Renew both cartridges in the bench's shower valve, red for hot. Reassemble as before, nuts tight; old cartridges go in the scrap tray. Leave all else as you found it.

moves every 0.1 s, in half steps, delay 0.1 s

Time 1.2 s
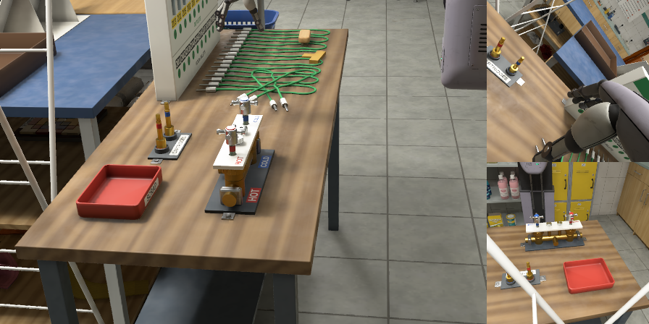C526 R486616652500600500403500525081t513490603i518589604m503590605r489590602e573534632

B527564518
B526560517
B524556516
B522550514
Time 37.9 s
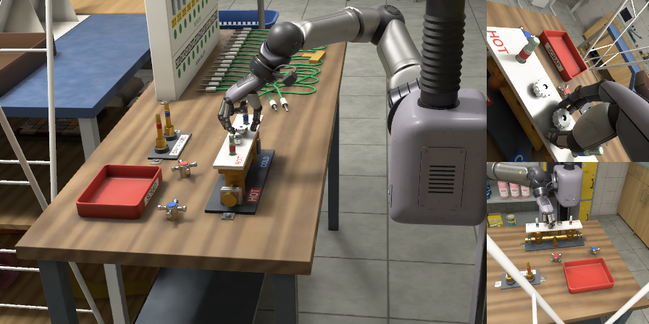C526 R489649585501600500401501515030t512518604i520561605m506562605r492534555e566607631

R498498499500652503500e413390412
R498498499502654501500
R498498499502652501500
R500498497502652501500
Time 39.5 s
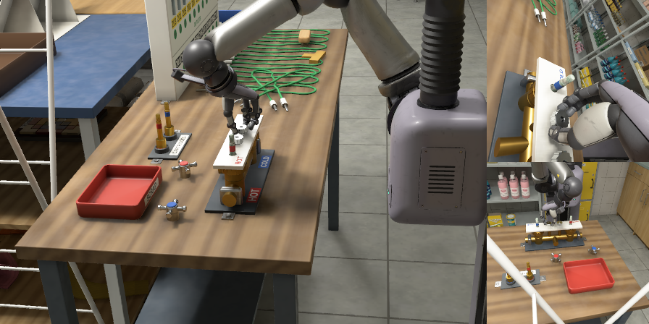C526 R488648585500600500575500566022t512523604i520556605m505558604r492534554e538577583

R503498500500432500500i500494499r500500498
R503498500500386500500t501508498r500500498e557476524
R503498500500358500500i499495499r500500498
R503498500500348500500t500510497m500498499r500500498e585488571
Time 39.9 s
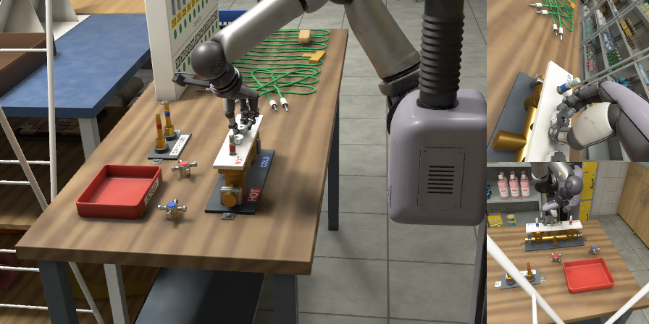C526 R488649585500600500542500591020t513523604i520554605m505557604r492534551e545574586

R504500498500346500500t499512497i499495498r500500498e582522623
R502500497500346500500t499513496i499494498m500498499r500500498e569576678
R501500498497346500500i499492498r500501498e560636708
R501498498499346502500m500496499e556676696
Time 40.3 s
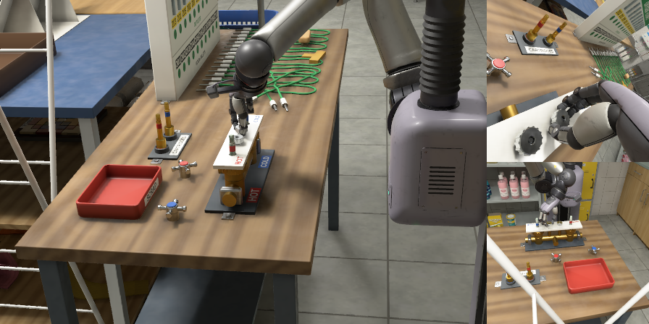C526 R488649584501600500455501589019t514525604i520555605m505557604r492534549e557583611

R502498501499348502500t499511497e563684656
R502498501500350503500
R500498503500352503500r500501499
R500498500500354503500
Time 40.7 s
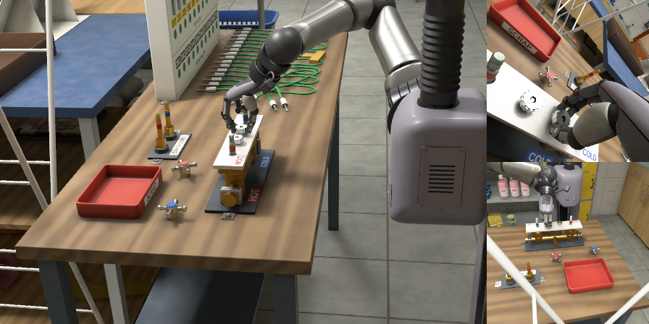C526 R488649584501600500402501521019t513524604i520555605m505556604r492535548e568610633

R500498500499356502500
R498498499499358502500
R497498500497358500500
R498498499497356500500
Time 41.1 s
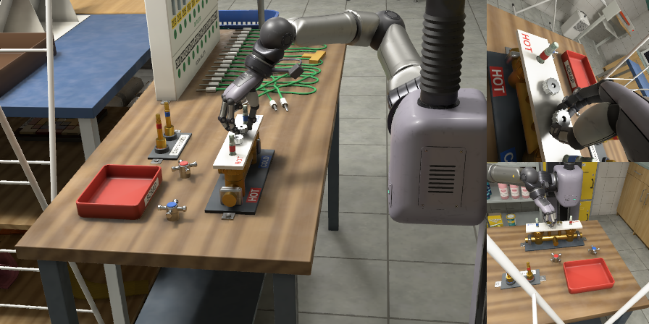C526 R489649585501600501414501450019t513525604i520555605m505557604r492536547e570617635

R498498499497352500500
R498498499499350502500
R498498496499348502500
R498498496499348502500e387480448
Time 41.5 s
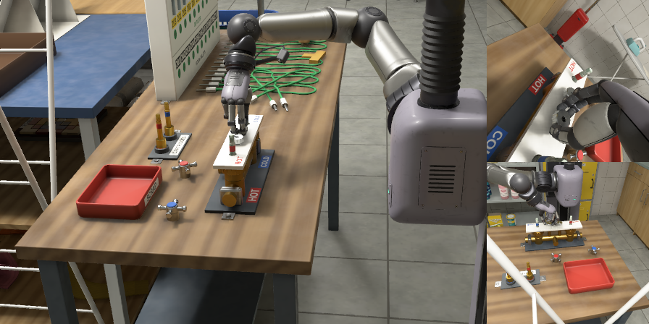C526 R488648585501600501481501402019t512524604i520555605m505557604r492536547e559613632

R500498497497346500500
R500498497497356500500t500509498i499494498m500497499
R501498496498398499500t500503500i500498500m500499500
R501498496500454500500t500499500i500501500m500501500
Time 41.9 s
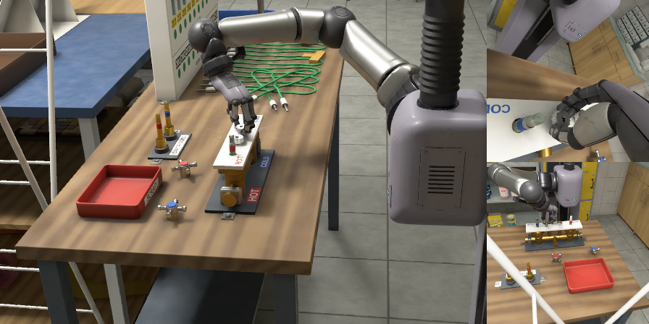C526 R488648585500600500564500423019t512524604i520555605m505556604r492536547e540610623

R502498497502532501500t499499500i500503500m500503500
R501500498503592502500t499498499i500504500m500504500
R503498500503632500500t499497499i500504500
R503498500500648500500m500501500e603522559
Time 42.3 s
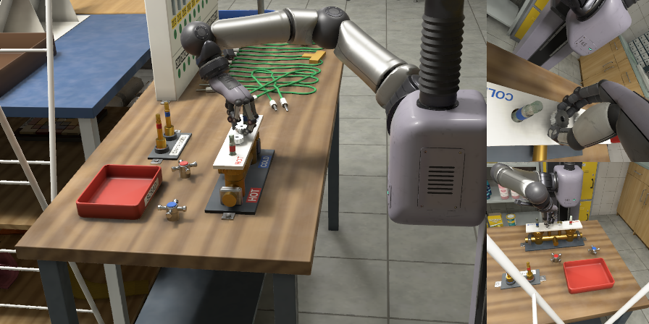C526 R488649585500600500557500418025t512521604i520558606m505559604r492536547e544610625

R501498498500652500500t500498500i500503500r500499501
R501498498499652502500m500500501r500499504
R501500496500650500500m500502501r500499504
R499498494499646502500r500499504
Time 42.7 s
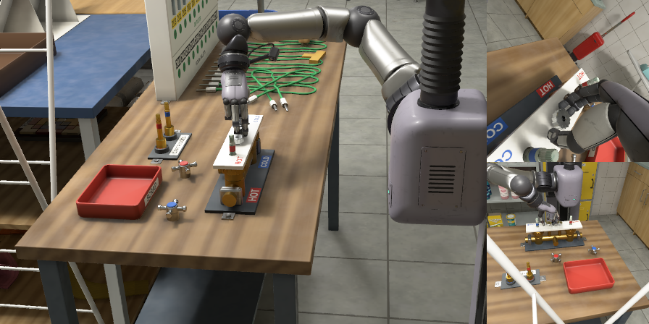C526 R488649585500600501472501404030t512518604i521561606m505560605r492535549e563614633

R499496494499642502500t500499501r500499504e561522514
R499496494499640502500
R500498497499640502500i499500500r500500503e511490498
R498498499499644502500
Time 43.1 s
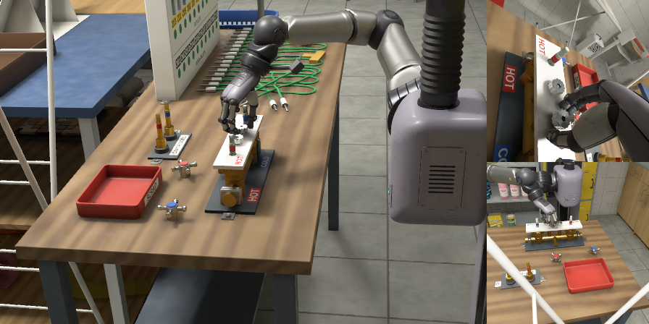C526 R489649585501600501415501448031t512518605i521562606m505561605r492534553e570616635

R498498499499646502500e461432472
R498496499500650503500
R497498498500652503500
R497498498500654503500e411394411
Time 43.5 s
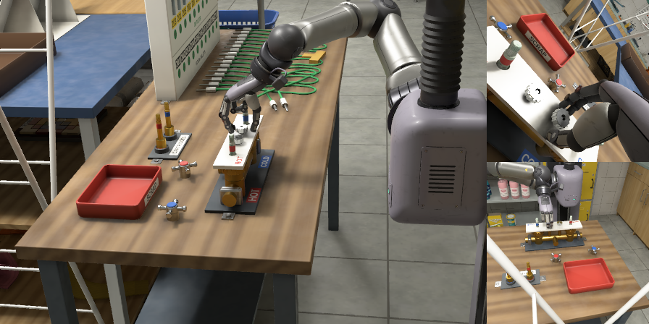C526 R489649585501600500404501529031t512517605i520562606m505561605r492534555e565606631

R498498499500654503500
R498498499502652501500
R500498497503652500500
R500498497503650500500e433444385
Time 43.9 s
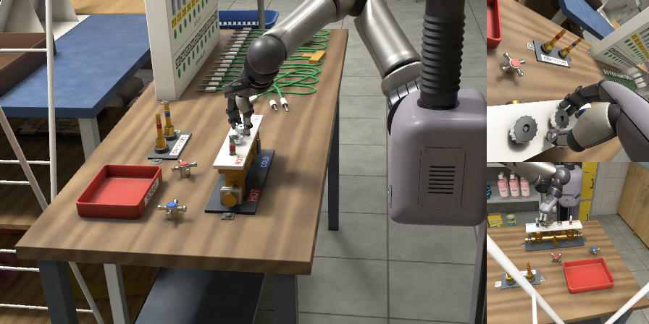C526 R488648585500600499464501593031t512517605i520562606m505561605r492534555e550590615

R501500498503652500500e449442369
R506498502502652501500t501502500i500498500m499501501e462444357
R503494500502622504500t501506500i500494500e473460380
R498494496500574503500e484478419
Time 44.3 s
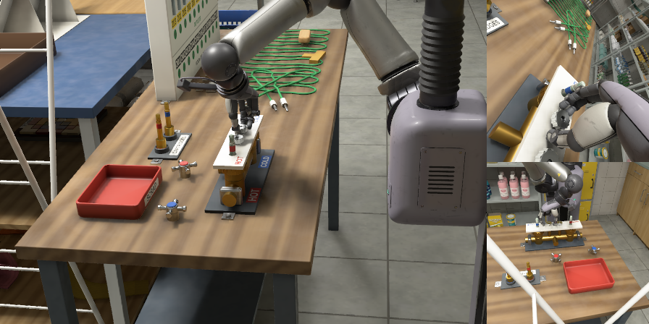C526 R489649585501600500550499587031t512518605i520561606m505561605r492534555e540580594

Rt500506500i500494500
Rt500502499i500499499m500498499
Rt501507498i500497499m500496498
Rt501512496i499495498m500493498r500500497
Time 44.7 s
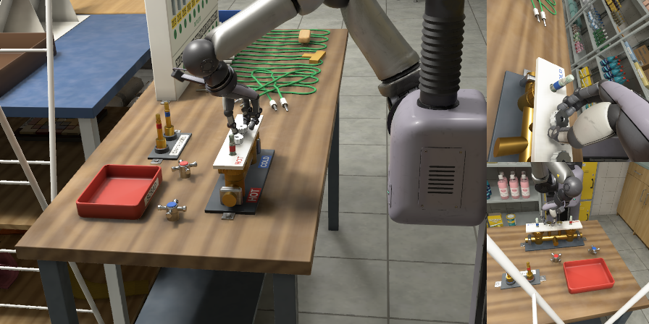C526 R488648585500600500575500566024t512522605i520556606m505560606r492534555e538577584

Rt502515496i499493498m500493498
hold
R503498500500468500500i499492498r500500498
R503498500500422500500r500500498
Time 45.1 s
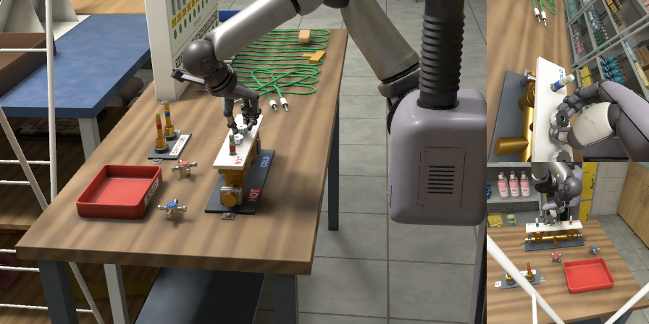C526 R488648585500600500575500566020t512523604i520556605m505555604r492534552e538577584

R503498500500378500500r500500498e562476527
R503498500499356502500i499493498r500500498
R500498500500348500500e585494581
R501500498500348500500t500514496r500501498e576532634
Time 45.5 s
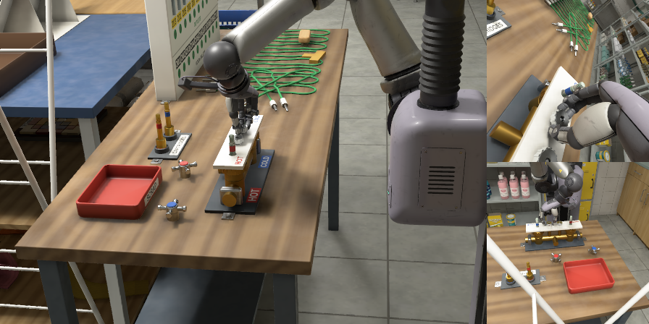C526 R488648585500600500527500596019t514523604i520555605m505554604r492534550e546574587

R500500497500348500500e563590686
R500500497497348500500e555648707
R500498497499348502500e556680686
R500498500499350502500t500512496r500501499e563678642
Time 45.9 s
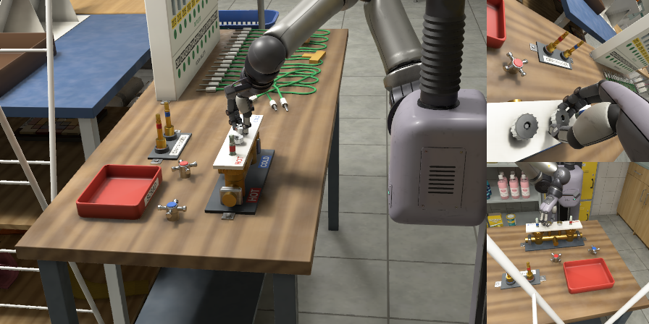C526 R488648585501600500441501581019t514524604i520556605m505555604r492535548e558585614

R500498500499352502500
R500498500499354502500
R498500499499354502500
R500500497500354503500
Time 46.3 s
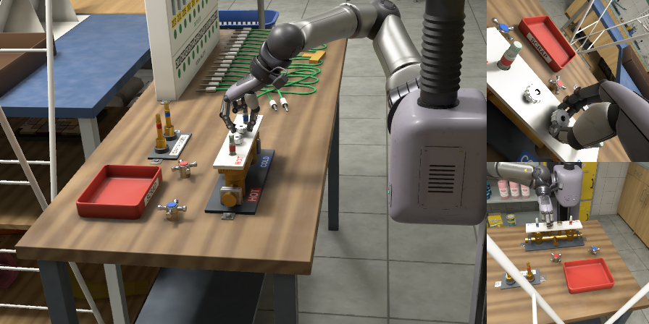C526 R488648585501600500400501506019t513524604i520556605m505556604r492536547e568612633

R500498497500354503500
R500498497499354502500
R500498497499354502500
R500498497499350502500
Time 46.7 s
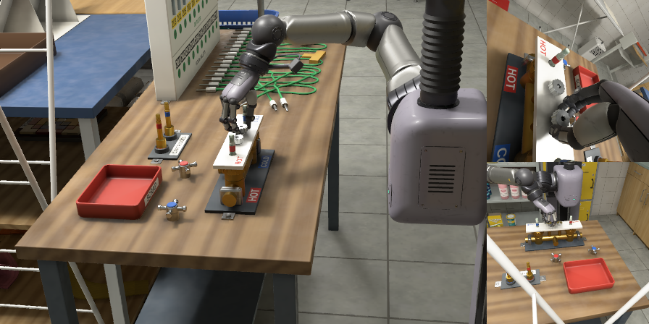C526 R488648585501600500430501429019t513524604i520556605m505556604r492536547e568617635

R500498497499348502500
R501498496499346502500e390474455
R501496496497348500500
R502492497498348499500
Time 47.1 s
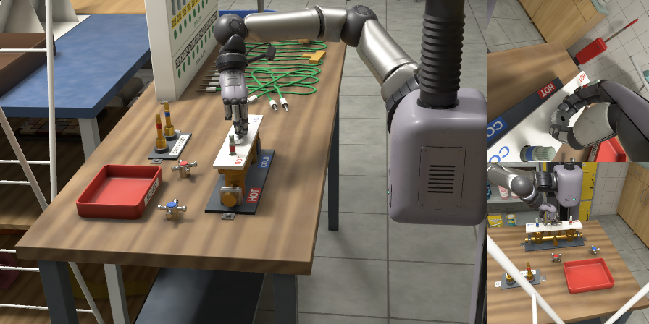C526 R488648585500600501510501401019t513524604i520556605m505556604r492536547e552611629

R502488497500366500500
R502488497500412500500
R501494498500458500500
hold
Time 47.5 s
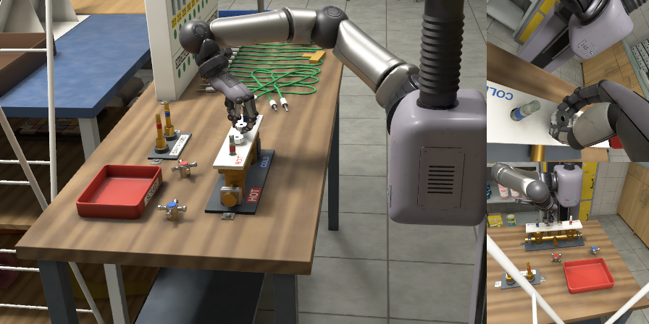C526 R488647585500600500578500437019t513524604i520556605m505555604r492536547e537609620

hold
hold
R502488497
R502478497
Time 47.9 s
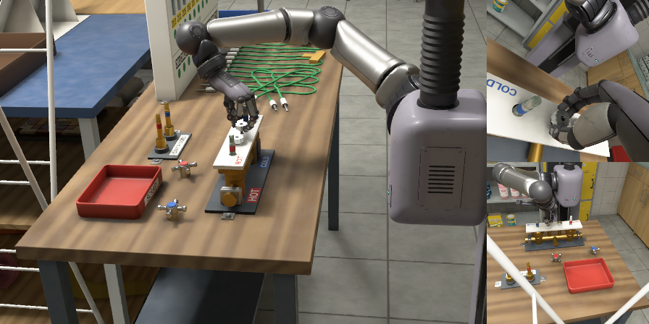C526 R488647585500600500581500441019t513524604i520556605m505555604r492536547e536609619

R506468495500506500500
R513466492500518500500
R532474486502544501500
R552488479502572501500e579512552
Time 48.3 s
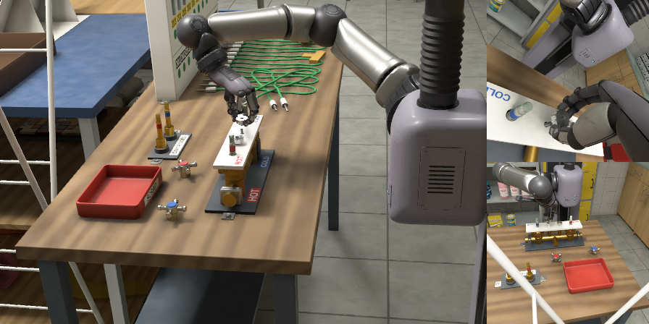C526 R489643584500600500579500438019t513524604i520556605m505555604r492536547e537607619

R571508473500598500500
R583526466500614500500t501512497m500495498
R585554465498618499500
R577576465498610499500
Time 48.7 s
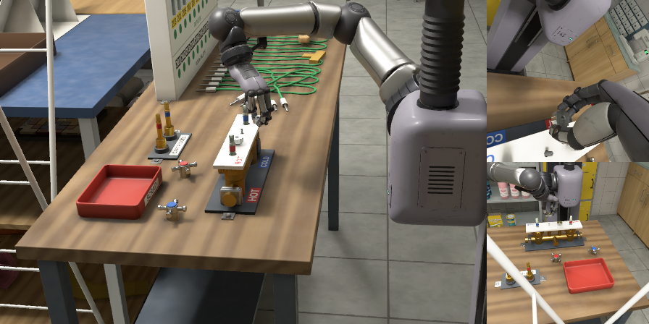C526 R501644580500600501531501405019t513524604i520556605m505555604r492536547e560613632

R558594470497584500500
R538600478497554500500
R519598487497528500500
R507592493
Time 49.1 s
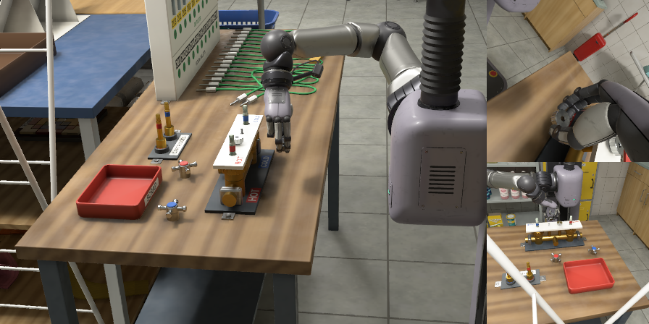C526 R510658576500600500486500401019t513524604i520556605m505555604r492536547e573625637

R502572497
R501550498
R500528500
R498514499t501509498i499495499m500496499
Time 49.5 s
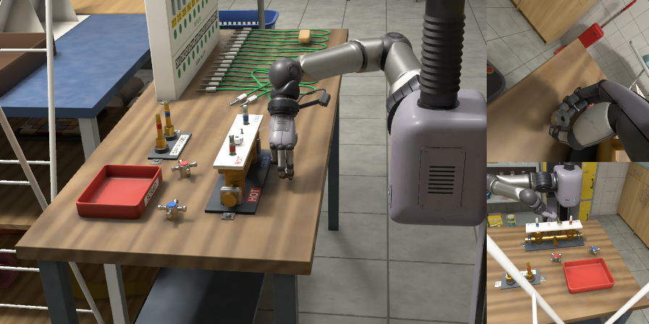C526 R511671575500600499481499402019t513524604i520556605m505555604r492536547e575631637

Rt500503500i500498500m500499500
R500502497503498500500t500499500i500501500m500501500
Rt500498500i500502500m500502500
Rt500497500i500503500m500503500
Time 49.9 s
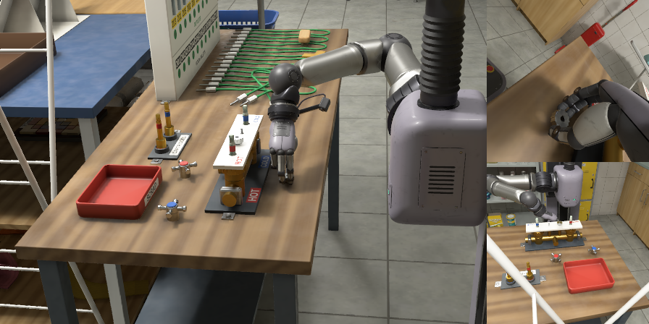C526 R511673575500600499482499402021t513523605i520556605m505556604r492536547e575631637

R500498500500500500500t500496500i500504500m500504500
Rt500494500i500505500m500505500r500499504
Rm500504501
Rr500499504
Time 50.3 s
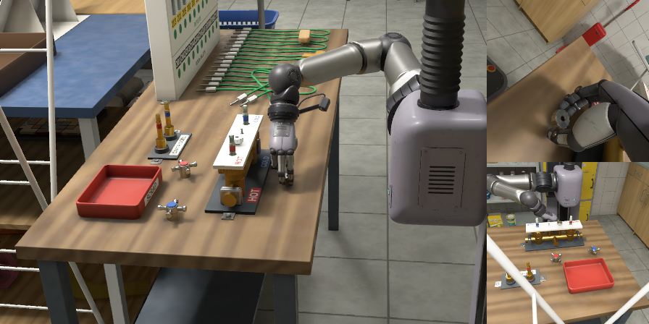C526 R511673576500600500482500402029t512518604i520561605m505560604r492536548e575631637

R500498497r500499504
R500488497m500501500r500499504
R500472497
R498442499500504500500
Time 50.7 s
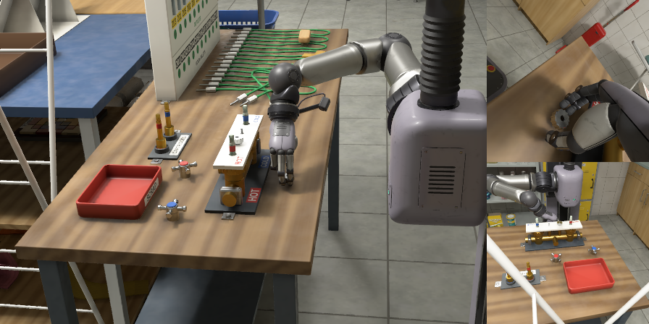C526 R511672575500600500482500402035t512515604i520563605m505563605r492534554e575630637

R497416498500512500500r500500501
R492396497500540500500
R485388497500570500500
R478390496500604500500
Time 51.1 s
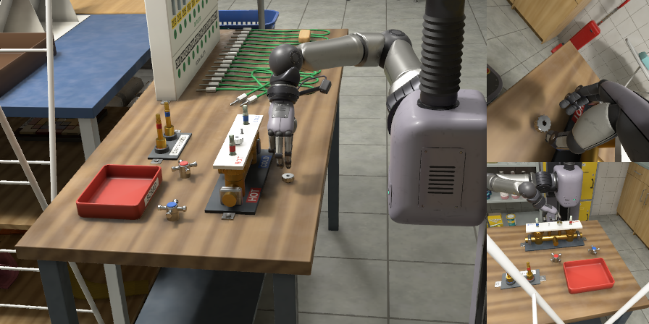C526 R510661575500600500475500403035t512515604i520563605m505563605r492534555e575628637

R472402495500624500500
R467428494500638500500
R467454494500642500500e474438488
R467476494499642502500e455424480
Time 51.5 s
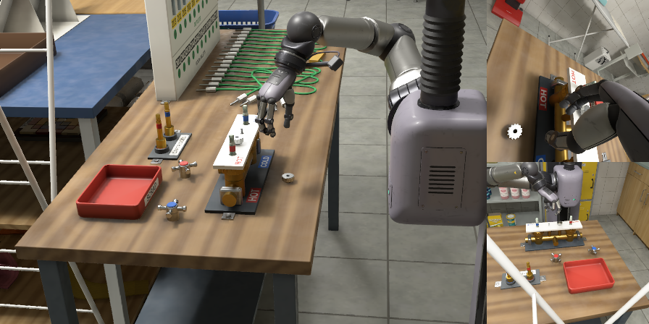C526 R506643575501600501414501448035t512515604i520563605m505563605r492534555e575621636

R467490494499642502500e437404467
R466496493499642502500e424384448
R466498493499642502500e414376428
R466498495500644503500
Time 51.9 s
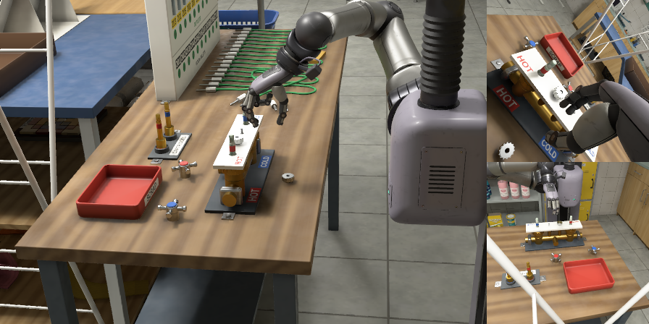C526 R501641575501600500402501518035t512515604i520563605m505563605r492534555e567608631

R466500495500644503500
R466500495502642501500
R467500494502642501500
R469500495502642501500e438434371
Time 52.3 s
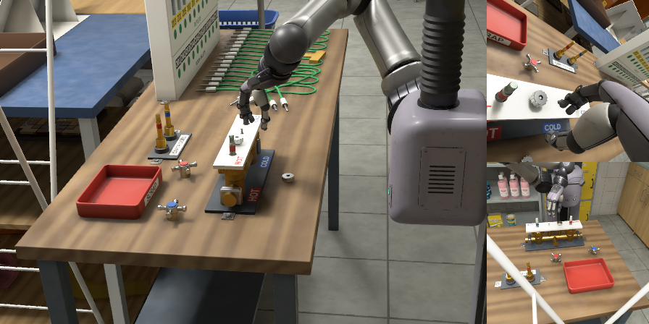C526 R495641574501600499449501586035t512515604i520563605m505563605r492534555e551589615

R469500495503642500500e455432354
R469496495503638502500e467440343
R470496493503632502500e467460348
R475496494502606504500e472482374
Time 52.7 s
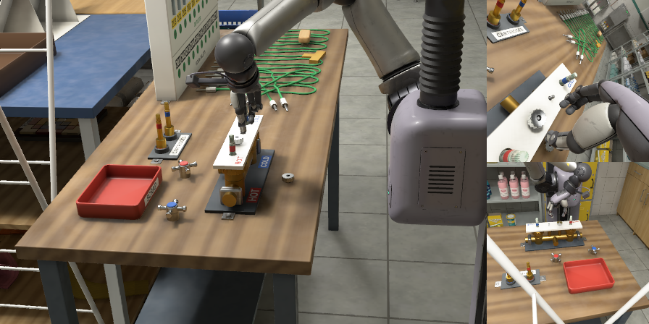C526 R489642573501600500539500592035t512515604i520563605m505563605r492534555e541576585

R481496496500576503500e478494408
R490496497499542502500e489500447
R498498499500520500500
R501500498
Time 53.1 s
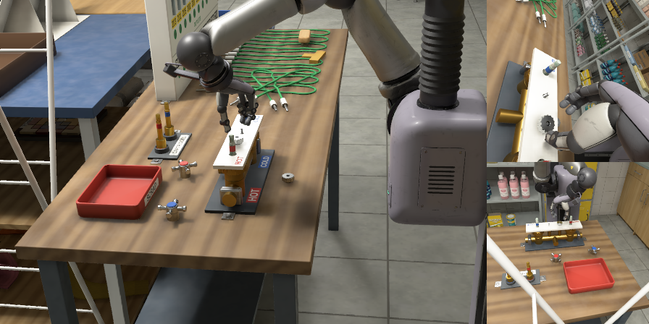C526 R486641573500600500574500567035t512515604i520563605m505563605r492534555e538576573

hold
hold
R501506498500498500500
R501514498e498500489
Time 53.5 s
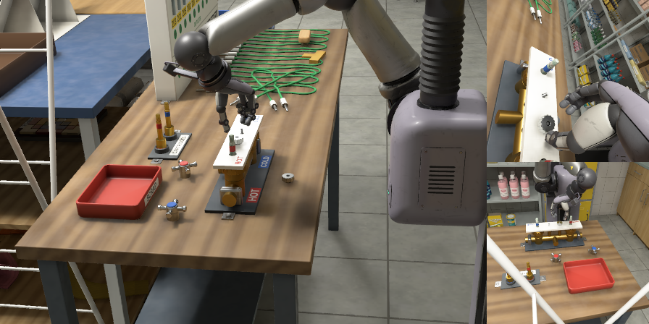C526 R486641573500600500575500566035t512515604i520563605m505563605r492534555e538576573

R501528498e497500480
R500536497e492502480
R501536498
R501528498
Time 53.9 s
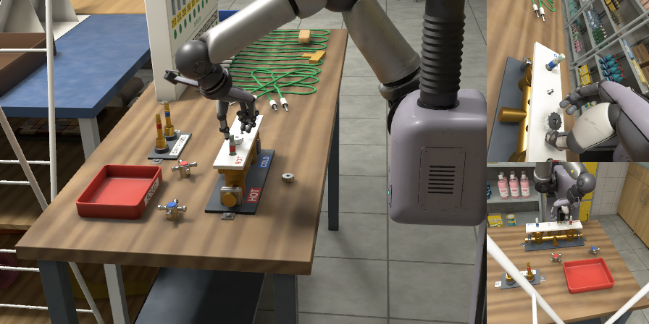C526 R486647573500600500575500566035t512515604i520563605m505563605r492534555e536576570

hold
R501506498
hold
Rt500504500i500496500m500496500
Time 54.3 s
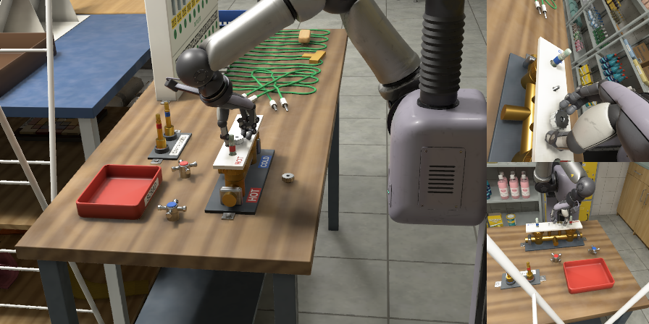C526 R486649573500600500575500566035t512515604i520563605m505563605r492534555e536576570

Rt500512500i500489500m500488500
Rt501505499i500498499m500498499
Rt500502500i500498500m500498500
Rt500501500i500499500m500499500
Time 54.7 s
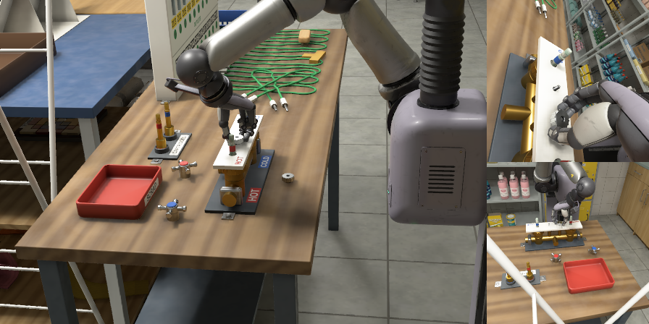C526 R486649573500600500575500566023t513521604i520557605m505557605r492534555e536577570

Rt501509498i499494499m500494499r500500499
Rt501516496i499490498m500491497r500500497
Rt502520493i499490497m500491496
Rt502519494
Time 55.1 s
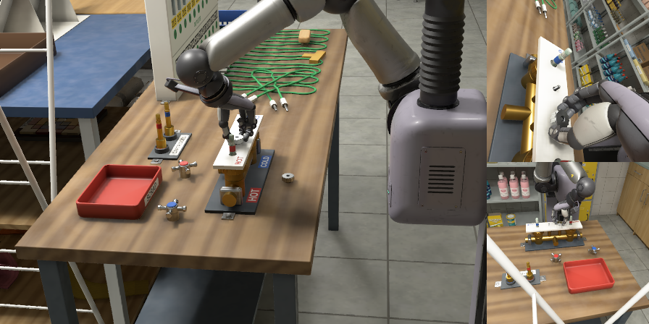C526 R486649573500600500575500566019t513523604i520555605m505555605r492534554e536577570

Ri499490497m500491497r500500498
Rr500500498
Rr500500498
Rr500500498
hold
R500498500500492500500r500500498
R500498500500450500500
R500498500500402500500e547474514
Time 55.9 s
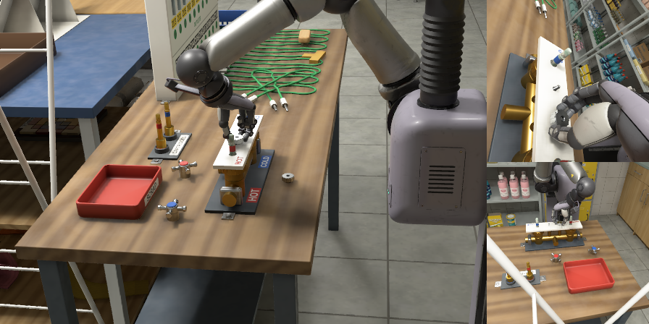C526 R486649573500600500574500567018t513523604i521554605m506554605r492534549e536576570

R500498500499366502500r500501499
R500498500500352500500e579466552
R500498500500348500500e577480592
R501500498500348500500e560516656
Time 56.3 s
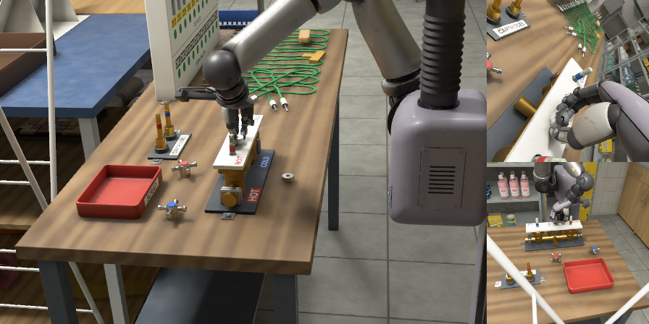C526 R486649573500600500518500598018t513523604i521554605m505554605r492535548e545572573

R500500497498348499500m499492497r499501499e543566711
R500498497499348502500e533614731
R500498497499348502500e536646711
R500498497499350502500e546652669
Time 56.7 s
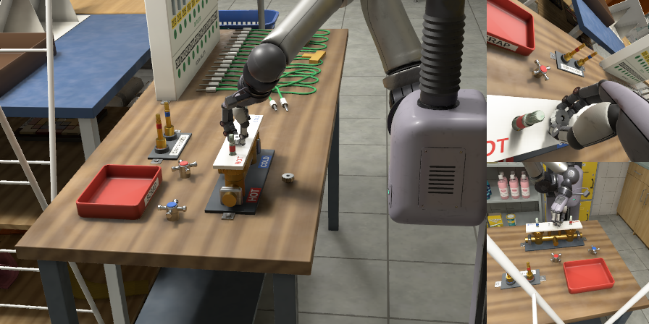C526 R486649573501600500433501575018t513524604i521555605m505554605r491536547e554579604

R500498497499356502500
R500498497499360502500
R500500497499364502500
R500498497500368503500
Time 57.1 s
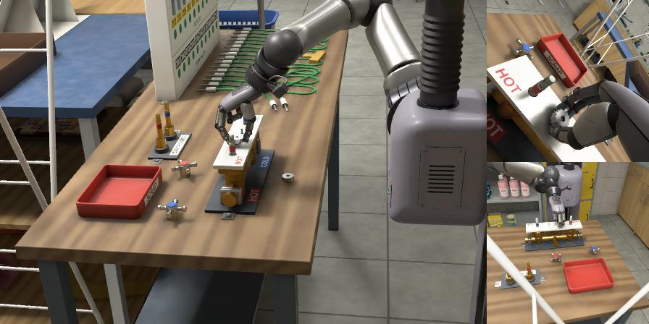C526 R486649573501600500401501488018t513524604i521554605m504554605r491536547e563606630

R501500498500370500500
R500498497500368500500
R500498497500362500500
R500498497499356502500
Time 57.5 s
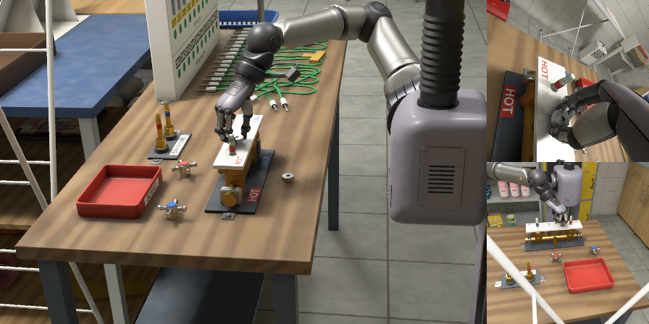C526 R486649573501600500430501429018t513524604i521554605m504554605r491536547e562611632

R501498498499350502500
R502498497497348500500e395496454
R502498497497346500500
R502498497497346500500
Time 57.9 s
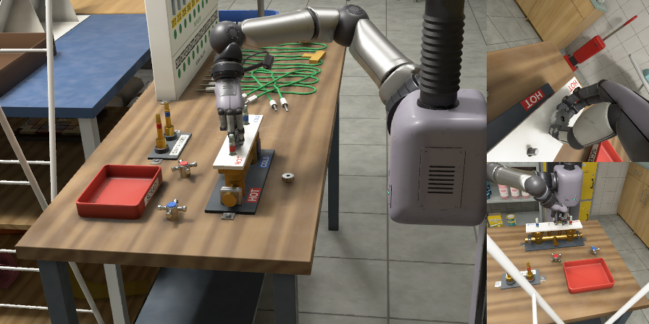C526 R486649573500600501519501402018t513524604i521554605m504554605r491536547e542610624

R502498497500362500500t501512497i498494499m500494498
R502498497500408500500t500503500i500498500m500499500
R501498498500470500500t500499500i500501500m500501500
R503500500502546501500t499498500i501502500m500503500e526508526
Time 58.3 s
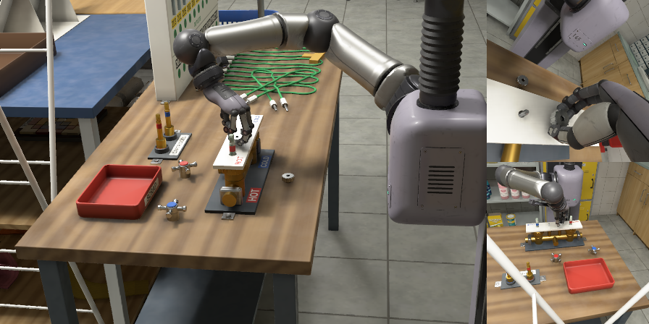C526 R486649573500600500577500437019t514523605i520555606m504554605r491536547e532610616

R503500500502604501500t499497500i500504500m500504500
R503498500502638501500t500496500i500505500m500505500r500500501
R503498500500648500500t500496500r500499504
R501498498500650500500t500498500i499502500m501503500r501498505
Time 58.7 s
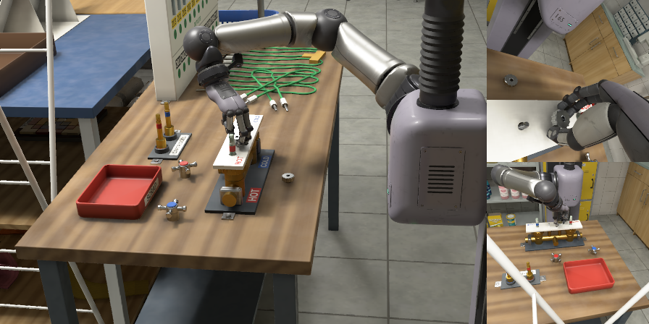C526 R486649573500600501544501410026t513520605i521559606m504558605r491536547e540610623

R501498496498650499500i499501500r501498506e603510545
R499496494499646502500
R499498494499642502500m500501500r500500503
R500498497499638502500
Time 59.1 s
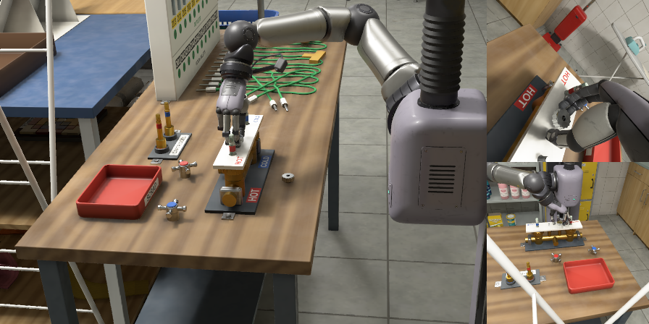C526 R486649573501600501458502409031t513517605i520561606m505561605r492534553e557611631

R501498496497634500500e533464492
R500496497499634502500r500500501
R500498497499636502500e484436464
R498498499500642503500e460422446
